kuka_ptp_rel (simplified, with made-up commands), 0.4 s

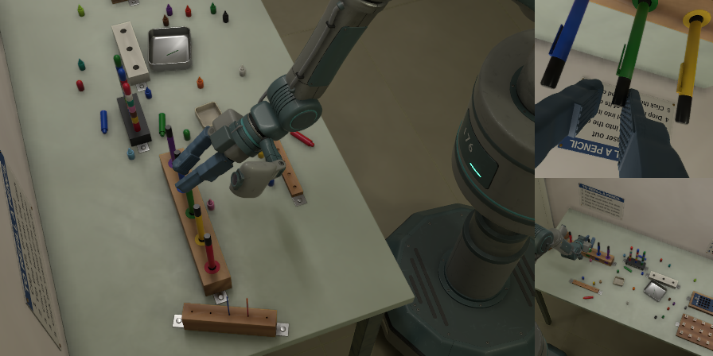R joints 3 46 111 -13 -33 6, 740 -6 165, 83 8 -56, -10 100 0, 22. Torso joints 235. Base. Camera 755 701 1217, -13 -54 -83, -97 24 -1

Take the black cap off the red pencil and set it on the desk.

PTP_REL {A1 -0.16, A2 -1.65, A3 3.29, A4 0.76, A5 -1.61, A6 -0.74}
